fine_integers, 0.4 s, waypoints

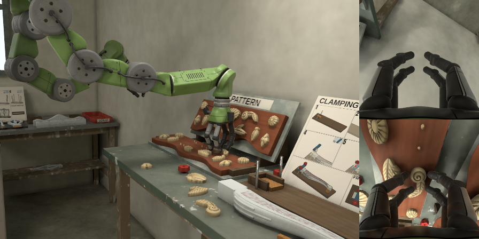R 644 -272 56, 0 0 -100, 98 20 0, 37, tips 18 -28 147, 18 25 146, -18 21 146, -18 -18 146. L 586 299 205, 59 12 -80, -37 92 -13, 19, tips 19 17 147, 18 -18 147, -18 -18 147, -18 17 147. Base. Camera -111 -1268 371, 50 85 -17, 87 -50 2
64404,-27221,5572,-19806,-24358,-11,3715,1812,-2778,14676,1842,2537,14611,-1842,2072,14643,-1842,-1845,14600,58646,29930,20508,-5231,24358,-85,1939,1875,1750,14708,1842,-1789,14664,-1842,-1754,14683,-1842,1744,14665,0,0,0

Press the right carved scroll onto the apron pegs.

64449,-27213,6535,-19800,-24350,-3,4251,1812,-2912,14678,1842,2837,14611,-1842,2962,14650,-1842,-2845,14600,58557,29976,20540,-5217,24323,-59,1961,1903,1824,14752,1842,-1756,14654,-1842,-1715,14674,-1842,1706,14657,-61,-19,-3
